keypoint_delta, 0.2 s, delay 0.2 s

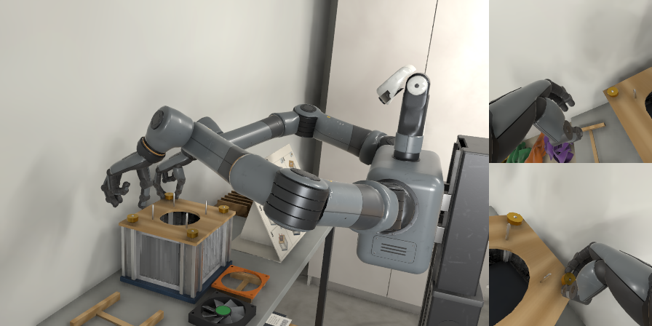R -194 502 1291, 1 100 0, -99 1 13, 21, tips 16 27 123, 25 65 125, 6 65 124, -13 40 62. L -244 414 1008, 0 100 1, 98 0 -22, 44, tips 17 -17 123, 26 -77 124, 6 -77 125, -13 -40 67. Base. Camera 697, 2 29 96, 100 -6 0

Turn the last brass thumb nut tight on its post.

R498500499475501483526501515t501510498i499494499m500493497r500501496 L501500499t500500500i500500500m500501500r500500500 B500500500
